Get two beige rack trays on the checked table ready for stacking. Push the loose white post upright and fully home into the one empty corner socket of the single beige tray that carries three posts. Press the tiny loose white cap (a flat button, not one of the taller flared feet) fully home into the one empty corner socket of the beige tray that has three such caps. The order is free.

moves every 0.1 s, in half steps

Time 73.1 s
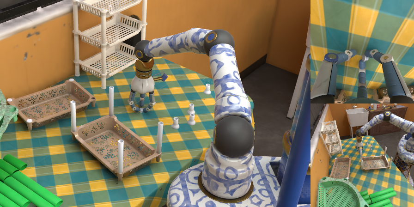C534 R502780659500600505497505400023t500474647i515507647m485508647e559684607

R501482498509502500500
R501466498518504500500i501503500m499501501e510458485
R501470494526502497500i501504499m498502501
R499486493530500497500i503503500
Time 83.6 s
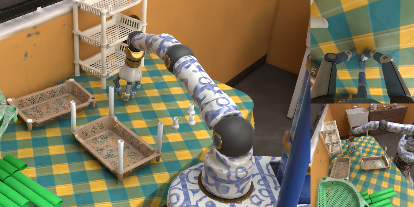C534 R486779678486599507587515453023t500474647i514506647m485508647e530696603

Rm506499498
Rm505500498
hold
Ri508504500m492504500
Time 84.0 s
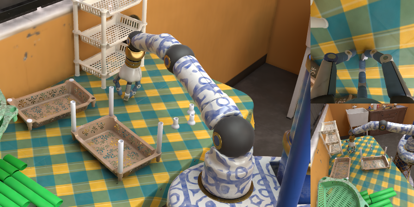C534 R486779678486599507587515453023t500474647i515506647m486508646e530696603

Ri508505499m491504499
Rm491504499
Ri505504500m495503501
Ri501502500m499501501
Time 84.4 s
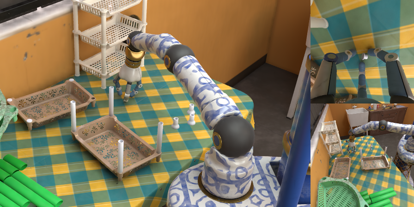C534 R486779678486599507587515453036t500474647i523512646m477512646e530696603

Ri499501500
hold
hold
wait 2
R497500501502494501500
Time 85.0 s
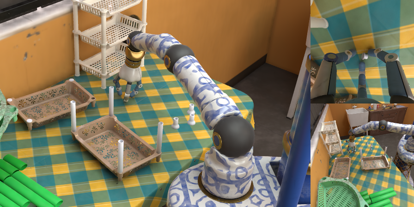C534 R486779678486599507587516454035t500474647i522512646m478512646e530696603

R495500502501488503500
R495498502503486504500
R494498504503486504500
R495498502501488503500
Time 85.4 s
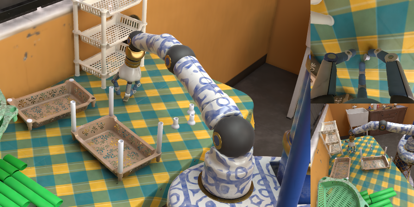C534 R484779678483598507591518463034t500474647i521512646m478512646e530697603

R497500501501490503500
R499500502
hold
hold
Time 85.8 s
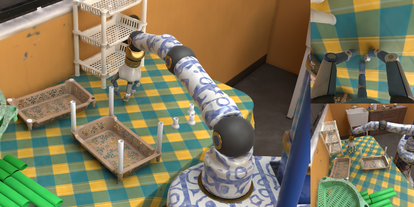C534 R484779679482598507592519466034t500474647i521512646m478512646e531698604

hold
Ri494496500m507497500
hold
hold
Ri497499500
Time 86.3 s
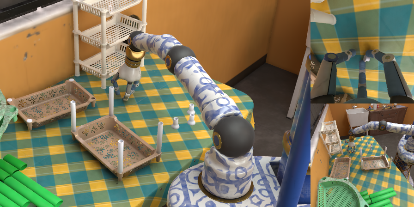C534 R484779679482598507592519466027t500474647i517509647m484510647e531698604

Ri497500500m503498500
Ri496500500m504498500
Ri494499499m505497500
Ri493499498m506498499
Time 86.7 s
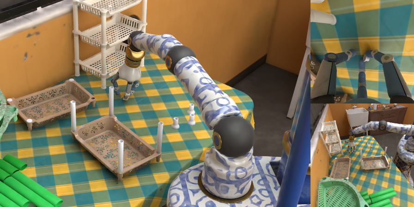C534 R484779679482598507592519466025t500474647i516509647m484508648e531698604

hold
Ri493499497m507499496
hold
hold
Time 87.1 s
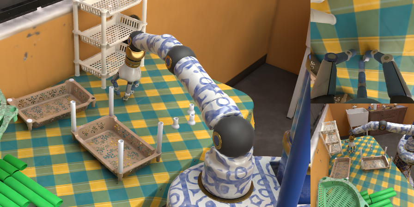C534 R484779679482598507592519466024t500474647i515508647m484507647e531698604

R503486495503500508500
R505474487506500519500
R505476480511500528500
R507488477512500533500
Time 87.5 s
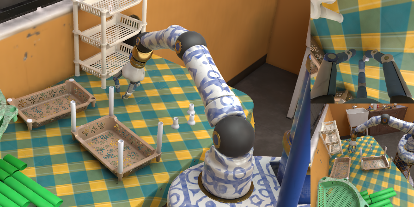C534 R485775676468594512588534467024t500474647i515508647m484507647e537685603

R507496477513500536500e589446502
R508496475515500537500
R510498476513500536500
R508498475512498538500
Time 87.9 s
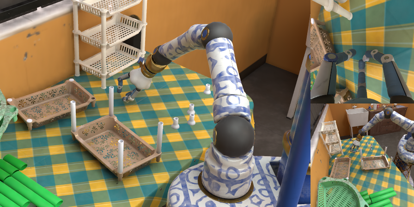C534 R486775671445581521576559472024t500474647i515508647m484507647e556676604

R508498479512498538500
R508498479514500539500
R508498479514500539500
R508498479514500539500
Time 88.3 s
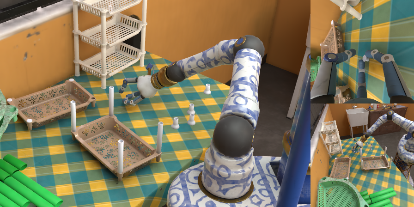C534 R487774667428564527560577478024t500474647i515508647m484507647e582687607

R507498481513500536500
R508500484512500533500
R506506488509500527500
R505510491508500520500
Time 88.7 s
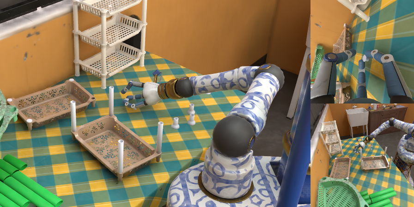C534 R488774663415543531540590485024t500474647i515508647m484507647e602710604

R502508496505500512500
R501504498
hold
hold
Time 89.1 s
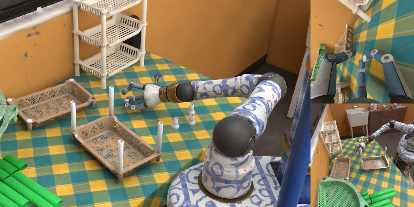C534 R488775663414539532537592487024t500474647i515508647m484507647e604717603

hold
hold
R500504500
R500510500
R500512500
